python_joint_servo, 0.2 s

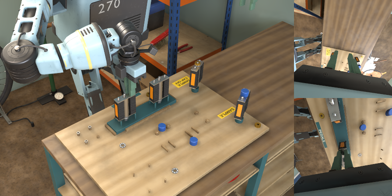R joints 83 43 -77 120 78 -97 -18, 380 -169 986, 0 0 -100, 100 5 0, 9. L joints 102 53 -64 104 96 -114 -37, 436 298 1176, 0 0 -100, 100 1 0, 32. Torso joints 500. Base. Camera 1187 -723 1762, -61 47 -64, 61 79 0
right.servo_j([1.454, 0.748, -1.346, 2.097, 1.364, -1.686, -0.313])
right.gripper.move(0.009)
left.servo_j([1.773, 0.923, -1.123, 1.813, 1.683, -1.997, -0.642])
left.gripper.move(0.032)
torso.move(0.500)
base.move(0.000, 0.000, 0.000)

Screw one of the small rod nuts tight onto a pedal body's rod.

right.servo_j([1.419, 0.741, -1.305, 2.100, 1.348, -1.715, 0.190])
right.gripper.move(0.000)
